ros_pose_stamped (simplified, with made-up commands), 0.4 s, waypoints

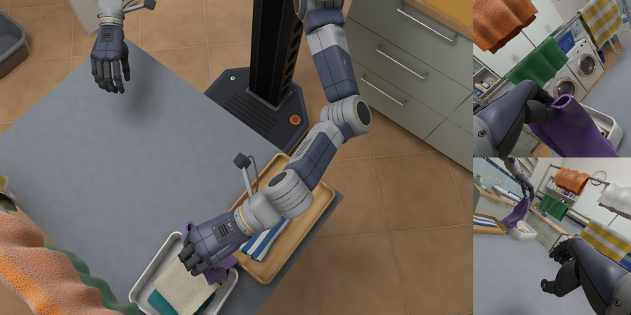R 491 -92 192, 35 38 -86, 74 45 50, 50, tips 15 15 124, 21 80 125, 4 80 125, -12 80 122, -28 82 109. L 708 346 266, 37 -17 -91, -83 40 -40, 1, tips 15 -47 124, 20 -61 128, 4 -64 126, -13 -68 122, -28 -75 109. Base. Camera 766 494 1099, -30 -23 -93, -61 79 0
right_pose: {position: {x: 0.4910, y: -0.0915, z: 0.1917}, orientation: {x: 0.454, y: 0.850, z: 0.258, w: 0.069}}
right_gripper: {position: 0.0502}
right_thumb: {thumb_x: 0.0151, thumb_y: 0.0145, thumb_z: 0.1241}
right_index: {index_x: 0.0210, index_y: 0.0798, index_z: 0.1254}
right_middle: {middle_x: 0.0037, middle_y: 0.0796, middle_z: 0.1253}
right_ring: {ring_x: -0.0122, ring_y: 0.0796, ring_z: 0.1218}
right_little: {little_x: -0.0277, little_y: 0.0818, little_z: 0.1091}
left_pose: {position: {x: 0.7084, y: 0.3465, z: 0.2664}, orientation: {x: -0.522, y: 0.827, z: -0.172, w: 0.114}}
left_gripper: {position: 0.0008}
left_thumb: {thumb_x: 0.0150, thumb_y: -0.0465, thumb_z: 0.1244}
left_index: {index_x: 0.0205, index_y: -0.0606, index_z: 0.1280}
left_middle: {middle_x: 0.0040, middle_y: -0.0641, middle_z: 0.1264}
left_ring: {ring_x: -0.0127, ring_y: -0.0678, ring_z: 0.1219}
left_little: {little_x: -0.0278, little_y: -0.0753, little_z: 0.1091}
base: {forward: 0.0000, left: 0.0000, turn_left: 0.000}

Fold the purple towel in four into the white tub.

right_pose: {position: {x: 0.4907, y: -0.0920, z: 0.1918}, orientation: {x: 0.454, y: 0.850, z: 0.259, w: 0.069}}
right_gripper: {position: 0.0501}
right_thumb: {thumb_x: 0.0148, thumb_y: 0.0142, thumb_z: 0.1246}
right_index: {index_x: 0.0211, index_y: 0.0799, index_z: 0.1257}
right_middle: {middle_x: 0.0041, middle_y: 0.0788, middle_z: 0.1256}
right_ring: {ring_x: -0.0130, ring_y: 0.0793, ring_z: 0.1227}
right_little: {little_x: -0.0277, little_y: 0.0820, little_z: 0.1091}
left_pose: {position: {x: 0.7398, y: 0.3461, z: 0.2480}, orientation: {x: -0.592, y: 0.774, z: -0.176, w: 0.139}}
left_gripper: {position: 0.0000}
left_thumb: {thumb_x: 0.0194, thumb_y: -0.0805, thumb_z: 0.1055}
left_index: {index_x: 0.0193, index_y: -0.0322, index_z: 0.1163}
left_middle: {middle_x: 0.0036, middle_y: -0.0615, middle_z: 0.1261}
left_ring: {ring_x: -0.0127, ring_y: -0.0679, ring_z: 0.1220}
left_little: {little_x: -0.0277, little_y: -0.0753, little_z: 0.1091}
base: {forward: 0.0003, left: -0.0005, turn_left: 0.000}
